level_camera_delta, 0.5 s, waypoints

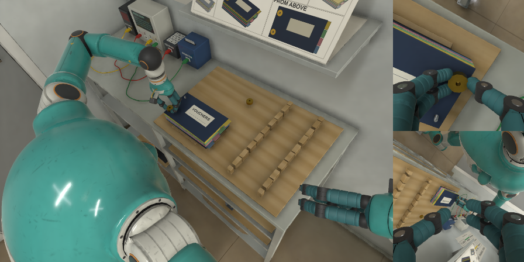R 127 422 147, -64 60 48, -74 -66 -16, 19, tips 0 -19 145, 12 18 146, -12 18 147. L -220 712 631, 0 100 0, -94 0 35, 17, tips 0 19 145, 12 -16 146, -12 -15 146. Base. Camera 786, -13 81 58, 99 16 0

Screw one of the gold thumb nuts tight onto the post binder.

R500500500500500500501t500499500i500500500m500500500 L501499499499390500507t500503500i500496500m500497500 B500500500
